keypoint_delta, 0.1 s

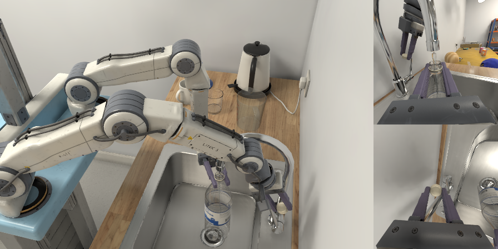R 237 786 554, 46 89 4, -87 44 23, 30. L 78 794 650, 23 0 -97, -97 0 -23, 27. Camera 1863, -2 65 76, 100 3 0

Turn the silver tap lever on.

R488508503489505503506496499 L500500500527500506473499494
